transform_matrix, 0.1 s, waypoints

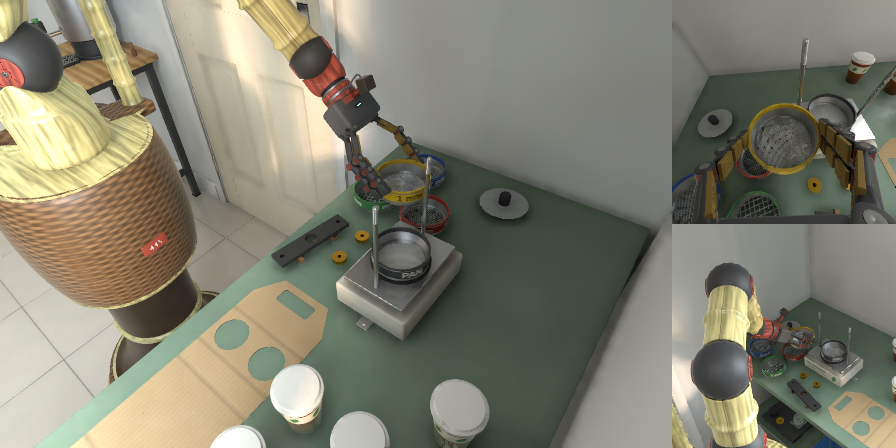R 618 321 161, 76 -9 -65, -12 -99 0, 102. Base. Camera 943 -265 675, -47 56 -69, 81 59 -7
matrix: 0.640 -0.120 0.759 0.618 -0.081 -0.993 -0.088 0.321 0.764 -0.005 -0.646 0.161; gripper: 0.102
base: 0.000 0.000 0.000

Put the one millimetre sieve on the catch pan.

matrix: 0.642 -0.128 0.756 0.576 -0.078 -0.992 -0.101 0.237 0.763 0.006 -0.647 0.160; gripper: 0.091
base: 0.000 -0.001 0.000
